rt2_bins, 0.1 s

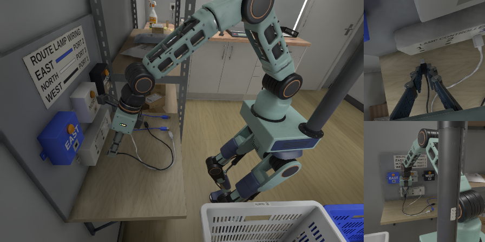R 676 131 949, 38 2 -93, -9 -99 -6, 15. Base. Camera 548 580 1426, -17 -76 -62, -98 16 7

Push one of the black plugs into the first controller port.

0 128 128 127 128 128 128 255 128 128 128
